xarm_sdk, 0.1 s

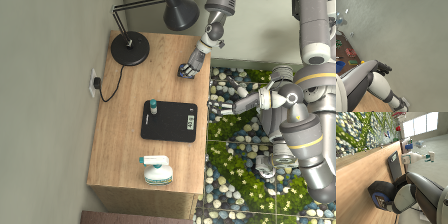R 644 7 864, 58 -1 -81, 2 100 0, 26, tips 14 18 105, 18 58 106, 3 57 105, -10 56 102, -23 53 91. L 541 306 1300, 84 -52 -19, -52 -85 1, 81, tips 13 10 103, 18 -89 104, 3 -89 105, -11 -90 102, -24 -88 86. Camera 634 876 2477, 4 -39 -92, -100 -9 -1
right.set_servo_cartesian([644.1, 6.8, 864.2, 179.9, 35.6, 178.9])
right.set_gripper_position(279)
right.move_thumb(14.1, 18.2, 104.6)
right.move_index(17.8, 57.6, 105.9)
right.move_middle(3.1, 57.0, 104.9)
right.move_ring(-10.3, 55.7, 102.4)
right.move_little(-23.4, 52.8, 91.4)
left.set_servo_cartesian([541.2, 305.8, 1299.5, 175.9, -78.9, -27.5])
left.set_gripper_position(850)
left.move_thumb(12.6, 10.3, 103.3)
left.move_index(17.7, -89.0, 104.3)
left.move_middle(3.3, -89.5, 105.3)
left.move_ring(-10.6, -90.1, 102.1)
left.move_little(-23.6, -87.9, 85.7)

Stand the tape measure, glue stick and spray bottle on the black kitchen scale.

right.set_servo_cartesian([658.9, 58.7, 876.4, 179.9, 35.9, 175.9])
right.set_gripper_position(127)
right.move_thumb(14.6, 43.6, 96.6)
right.move_index(17.4, 42.5, 101.6)
right.move_middle(3.4, 51.9, 103.2)
right.move_ring(-10.7, 51.1, 101.0)
right.move_little(-23.3, 52.7, 91.4)
left.set_servo_cartesian([540.6, 306.1, 1299.7, 176.0, -78.9, -27.6])
